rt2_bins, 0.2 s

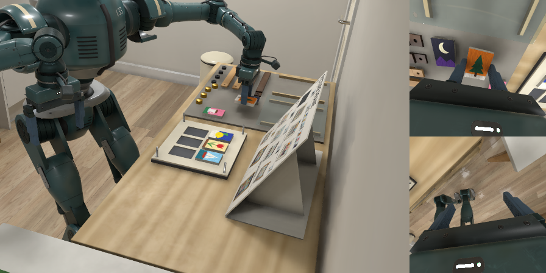R 327 -302 975, 0 -1 -100, 0 -100 1, 110. L 384 404 858, 0 0 -100, 34 -94 0, 49. Base. Camera 1136 -782 1504, -53 68 -51, 76 64 7

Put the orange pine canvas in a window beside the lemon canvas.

0 128 128 128 128 128 128 0 127 103 141 128 128 129 165 128 128 128
